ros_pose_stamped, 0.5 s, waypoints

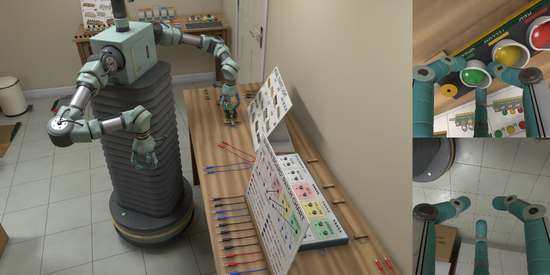R 303 -384 107, -2 -2 -100, 29 -96 1, 35, tips 0 -25 147, 22 13 147, -22 13 147. L 459 251 75, -7 14 -99, -49 85 16, 37, tips 0 18 146, 27 -16 146, -26 -15 147. Base. Camera 974 -1276 1016, -33 74 -58, 93 37 -4
right_pose: {position: {x: 0.3027, y: -0.3841, z: 0.1071}, orientation: {x: 0.989, y: 0.146, z: -0.010, w: 0.008}}
right_gripper: {position: 0.0353}
right_thumb: {thumb_x: 0.0000, thumb_y: -0.0254, thumb_z: 0.1470}
right_index: {index_x: 0.0218, index_y: 0.0134, index_z: 0.1468}
right_middle: {middle_x: -0.0223, middle_y: 0.0131, middle_z: 0.1469}
left_pose: {position: {x: 0.4586, y: 0.2515, z: 0.0750}, orientation: {x: 0.258, y: -0.963, z: -0.076, w: 0.018}}
left_gripper: {position: 0.0365}
left_thumb: {thumb_x: 0.0000, thumb_y: 0.0177, thumb_z: 0.1459}
left_index: {index_x: 0.0268, index_y: -0.0157, index_z: 0.1462}
left_middle: {middle_x: -0.0259, middle_y: -0.0152, middle_z: 0.1468}
base: {forward: 0.0000, left: 0.0000, turn_left: 0.000}

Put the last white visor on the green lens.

right_pose: {position: {x: 0.3028, y: -0.3842, z: 0.1071}, orientation: {x: 0.989, y: 0.146, z: -0.010, w: 0.008}}
right_gripper: {position: 0.0351}
right_index: {index_x: 0.0220, index_y: 0.0133, index_z: 0.1470}
right_middle: {middle_x: -0.0223, middle_y: 0.0132, middle_z: 0.1470}
left_pose: {position: {x: 0.4584, y: 0.2513, z: 0.0741}, orientation: {x: 0.258, y: -0.963, z: -0.076, w: 0.017}}
left_gripper: {position: 0.0424}
left_thumb: {thumb_x: 0.0000, thumb_y: 0.0207, thumb_z: 0.1469}
left_index: {index_x: 0.0292, index_y: -0.0167, index_z: 0.1461}
left_middle: {middle_x: -0.0288, middle_y: -0.0169, middle_z: 0.1458}
